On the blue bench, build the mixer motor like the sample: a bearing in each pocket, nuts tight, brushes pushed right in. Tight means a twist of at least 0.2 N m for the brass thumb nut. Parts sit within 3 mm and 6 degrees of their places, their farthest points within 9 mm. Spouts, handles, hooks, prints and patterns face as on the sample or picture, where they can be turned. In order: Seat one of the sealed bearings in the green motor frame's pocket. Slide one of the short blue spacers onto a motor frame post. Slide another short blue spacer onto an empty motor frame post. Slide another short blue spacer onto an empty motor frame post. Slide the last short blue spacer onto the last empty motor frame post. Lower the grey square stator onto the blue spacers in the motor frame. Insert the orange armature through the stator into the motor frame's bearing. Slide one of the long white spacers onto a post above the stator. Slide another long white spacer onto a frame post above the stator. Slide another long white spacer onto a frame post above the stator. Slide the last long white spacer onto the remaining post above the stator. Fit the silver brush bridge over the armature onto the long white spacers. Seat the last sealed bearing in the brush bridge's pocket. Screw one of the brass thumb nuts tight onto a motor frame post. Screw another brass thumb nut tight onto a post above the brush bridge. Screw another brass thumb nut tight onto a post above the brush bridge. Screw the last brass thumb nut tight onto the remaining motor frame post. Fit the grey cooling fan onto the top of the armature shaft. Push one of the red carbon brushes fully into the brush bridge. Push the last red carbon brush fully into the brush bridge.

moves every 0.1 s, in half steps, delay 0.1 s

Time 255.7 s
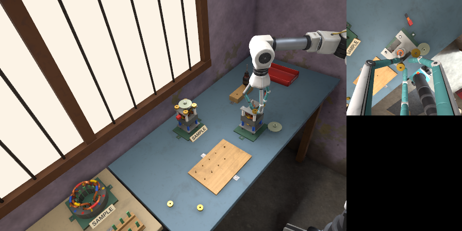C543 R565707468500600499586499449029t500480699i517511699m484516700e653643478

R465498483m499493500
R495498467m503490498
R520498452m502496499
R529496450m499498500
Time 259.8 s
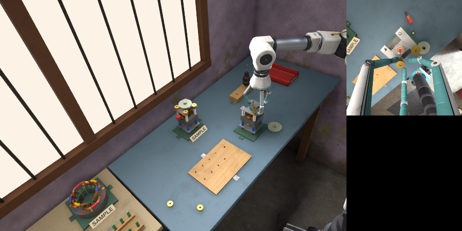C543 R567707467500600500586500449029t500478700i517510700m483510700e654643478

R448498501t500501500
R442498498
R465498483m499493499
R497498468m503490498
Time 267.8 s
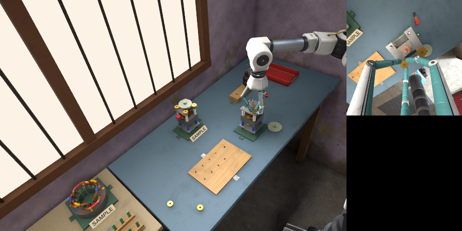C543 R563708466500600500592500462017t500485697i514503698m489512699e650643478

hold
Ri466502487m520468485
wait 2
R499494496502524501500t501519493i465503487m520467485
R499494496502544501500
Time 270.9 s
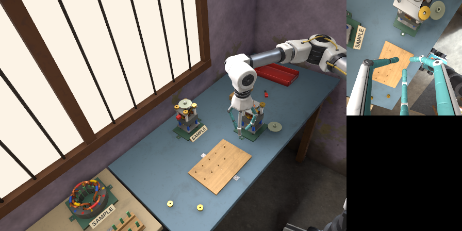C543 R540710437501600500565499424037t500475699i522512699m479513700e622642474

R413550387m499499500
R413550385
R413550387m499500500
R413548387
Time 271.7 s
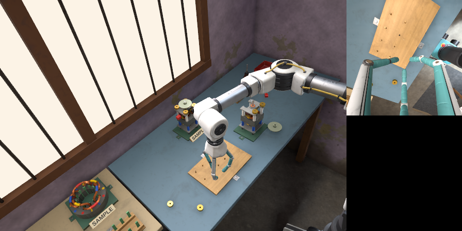C543 R509729398501600500565499424038t500475699i522512699m478513700e583651451

R418548390
R425544401
R436536414
R452526436
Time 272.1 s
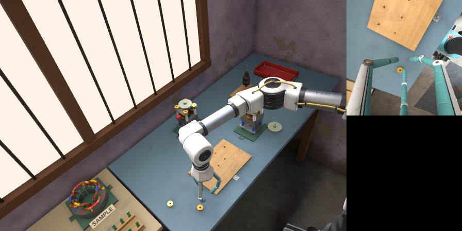C543 R495737380501600500565499424038t500475699i522512699m478513700e568656432

R467516455
R484508477
hold
hold
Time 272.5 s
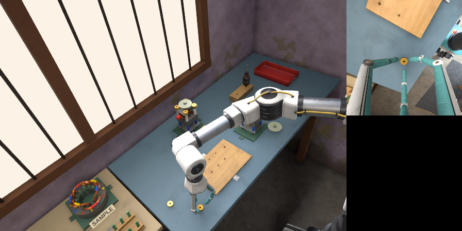C543 R489740372501600500565499424038t500475699i522512699m478513700e563658421

R500498500
hold
hold
hold
R502498499
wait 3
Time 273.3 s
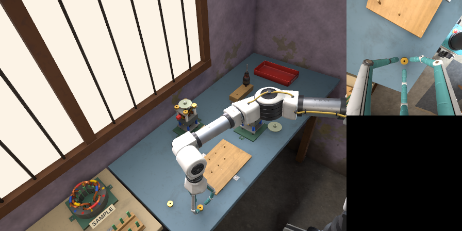C543 R489740372501600500565500424038t500475699i522512699m478513700e563658421

hold
R502500501
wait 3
R502510499
R503522497
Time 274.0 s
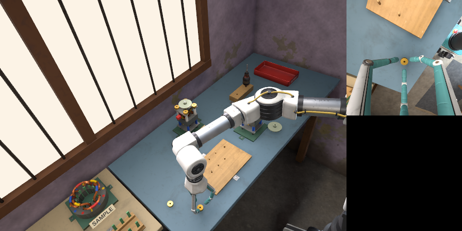C543 R489741373501600500565500424038t500475699i522512699m478513700e563659422

R503532497
R503530497501500502500
hold
R502508499
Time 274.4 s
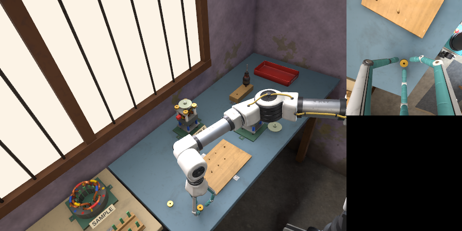C543 R489745372500600500565500424038t500475699i522512699m478513700e563661421

hold
hold
hold
R501500498t500502500i498499500m503498500
Rt500504500i496498500m505497500
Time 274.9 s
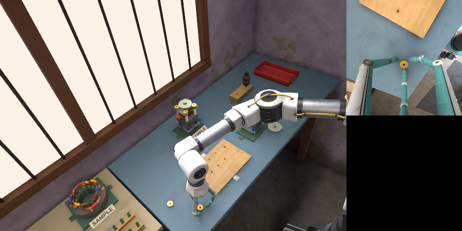C543 R489746373500600500565501424038t500475699i522512699m478513700e563662421

Rt500504500i496498500
Rt500504500i496498500m505497500
Rt500504500i496498500m504498500
R502496499t500504500i496498500
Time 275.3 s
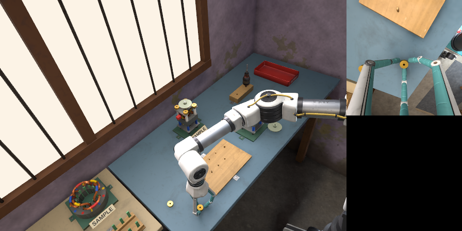C543 R489747372500600500565501424026t500480699i517510699m484509700e563662421

R502480501t500503499i495497499m505497498
R503462503t500507498i490495497m511493496
R516442523t500511496i486492494m516490493
R533434549i486492494
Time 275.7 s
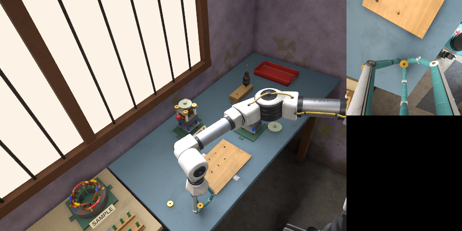C543 R489743373500600500565501424020t500483699i514508699m486508699e563660422

R554432585m516491494
R570438608t500510497
R581442622t500511497i486493495
R584444625m516490494
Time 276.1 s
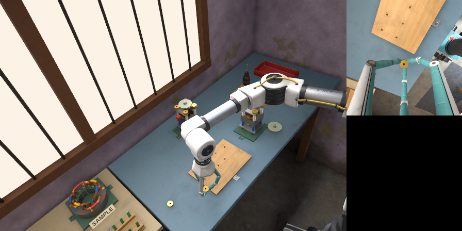C543 R499732388499600501565501424019t500484698i514507699m486508699e571654436

R584444625i485493494m517490493
R582444624499502498500t500511496
R582444624
R583444622
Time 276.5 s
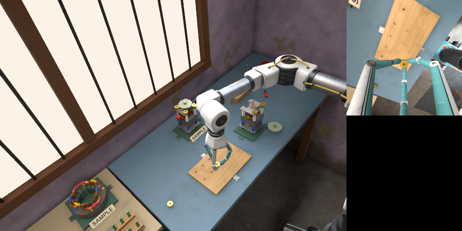C543 R513723410499600500565501424019t500484698i513507699m486508699e587649455

R581442622
R581444622
R578444623
R580444624502502499500
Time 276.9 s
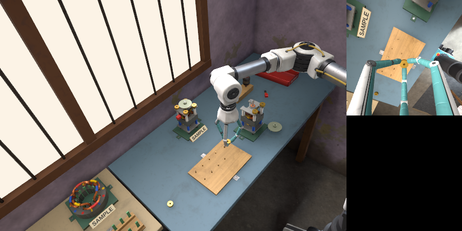C543 R528713432499600499565500424019t500484698i513508699m486508699e607644468

R581444622
R581444622
R581444622e600480523
R580446624e599478517
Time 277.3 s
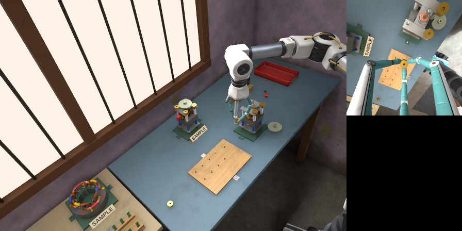C543 R542704454499600500564500423019t500484698i513508699m486508699e626641475

R580456624
R580470624500502500500
R575496612
R563516596
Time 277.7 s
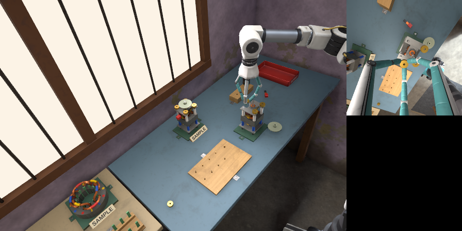C543 R556697476499600500564500423019t500484698i513508699m486508699e643638477

R542528562
R522532532i484493494m517489493
R506522508
R500510500
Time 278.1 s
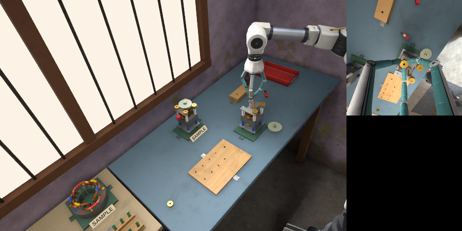C543 R564702488499600500563500423019t500484698i513508699m486508699e652641478

hold
hold
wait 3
R500496494
hold
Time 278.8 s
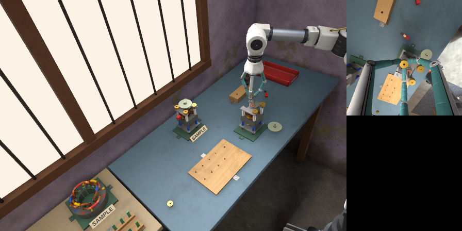C543 R564703488499600500563500423019t500484698i513508699m486508699e652641478

hold
hold
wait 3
R502504501496502501500t500510497m518491493
R502510501493502502500
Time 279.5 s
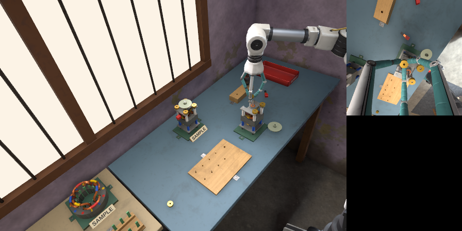C543 R563703487499600500563500423019t500484698i513508699m486508699e652641478

R502514501493502502500
R502514499
R501512498498500501500
R499512496500506500500
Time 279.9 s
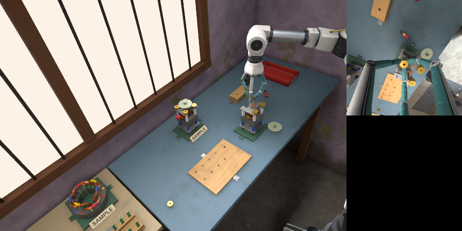C543 R564706488498600496563498422019t500484698i513508699m486508699e653643478

R501510498500538500500
R501504496500576500500
R503498497500604500500
R501498496500614500500e513496500
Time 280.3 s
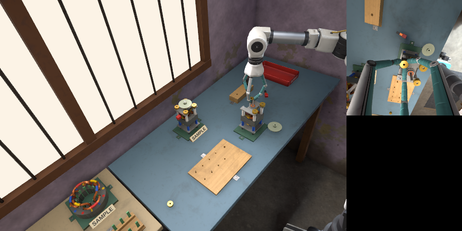C543 R564707487497600497539498408019t500484698i513507698m486509699e653644478

R501498496500614500500
R501498496500614500500i484494494m517489493
R501498496500616500500m518488492
R501498496500610500500m517488493
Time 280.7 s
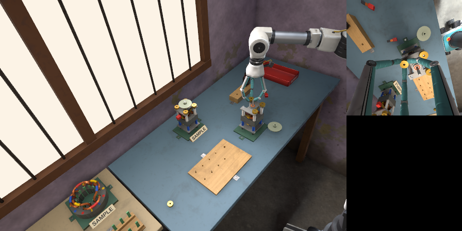C543 R564707487495600499472498404019t500485698i513508698m486509699e655643478

R501498496500578500500
hold
hold
hold
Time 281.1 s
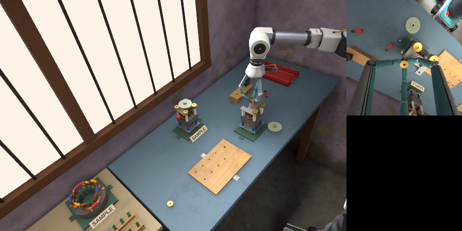C543 R564707487495600501435498424019t500485698i513508698m486509699e655643478

hold
R498498499501470498500t500504499i492497497m509494497
R499498504502436494500t500499500i500500501m501500500e487496500
R498498522502400492500i501500500m499501500
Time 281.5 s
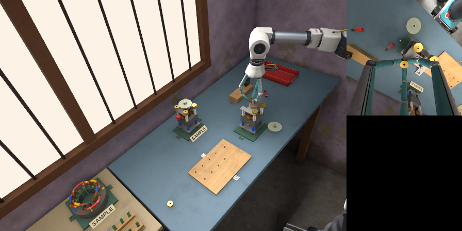C543 R564707487496600500441498419020t500484698i513509699m485508700e655643478

R495500538500386492500t500498500i501499500m499501500
R490500520500412494500t500499500
R481498486
R474496455t500501500
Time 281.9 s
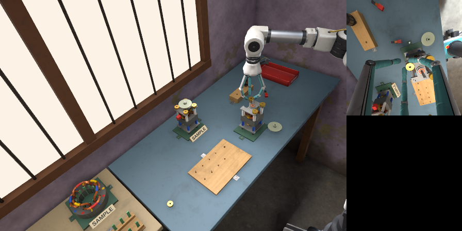C543 R563708492501600499495499400025t500483698i517510699m484510700e651643478

R472494448i496500499
R492496462i493503499
R521496479i489502498
R547498491i490500497
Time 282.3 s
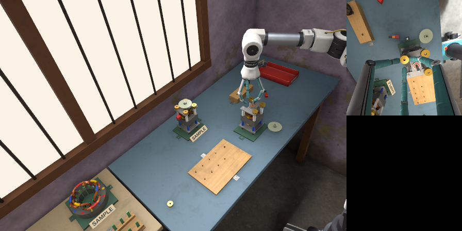C543 R560707485501600500498500400026t500481699i517509699m484510700e648642478

R558498494t500505499
R536498506t500509498i499501500
R501498523t500509497i503500501
R477498543t500502499i504500501
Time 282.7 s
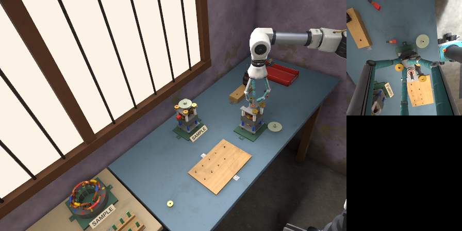C543 R568707486500600500498500400021t500485698i511510697m483512700e655643478

R472498546t500498500m500495499
R475498520t500497501m501491499e477494500
R477498485m505488498
R471496456m502496499
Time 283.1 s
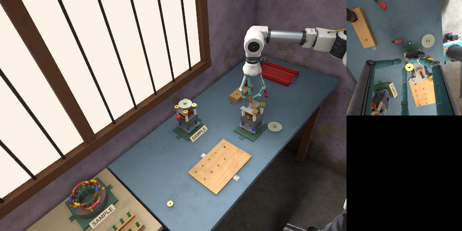C543 R563708492501600499498499400023t500484698i515509698m484510700e651643478

R471496450m500499500
R492496462i495504500m499502500
R521498479i490502499
R549496489i491501499
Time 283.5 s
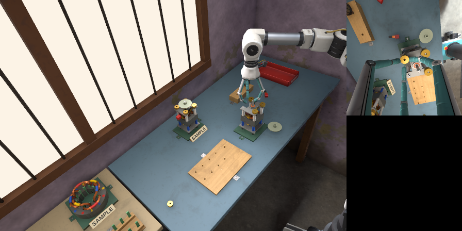C543 R560707485501600500498500400025t500481698i518509699m484509699e648642478

R558498494t500504499i498501500
R536498506t500508498
R501498525t500509498i502499500
R477498543t500502500
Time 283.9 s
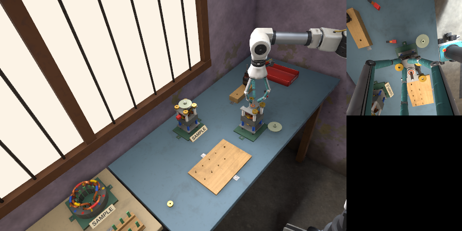C543 R568707486500600500498500400023t500484698i514510699m483512700e655642478

R472498546t500499501
R475498520m502492499
R477498485t500499500m504489498
R473498457m502496500
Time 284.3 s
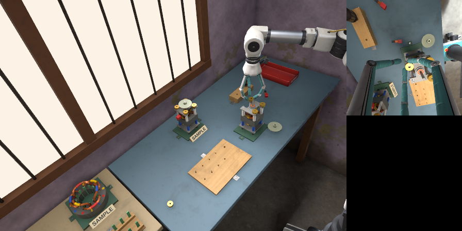C543 R563707492501600499498499400023t500484698i516509699m484511699e651643478

R472496448m500499501
R493496460i495504500
R521496479i490503499m500501500
R548498491i492501498
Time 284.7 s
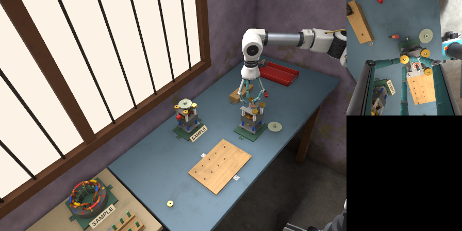C543 R560707485501600500498500400025t500481699i518509699m485509700e648642478

R558498494i498501499
R536498506t500508498
R501498523t500509498
R479498544t500502499e475496501
